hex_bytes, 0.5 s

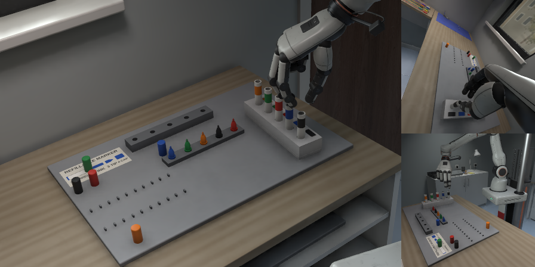R 161 695 1134, -4 100 4, -100 -3 -4, 19, tips 21 46 177, 34 86 178, 9 87 178, -14 58 91, -31 56 82. Base. Camera 858, -5 56 82, 100 9 0

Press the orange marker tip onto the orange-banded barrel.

6E5CF59117E280BAB2D3F8008008008008178008008008008017F1815808801815800800800
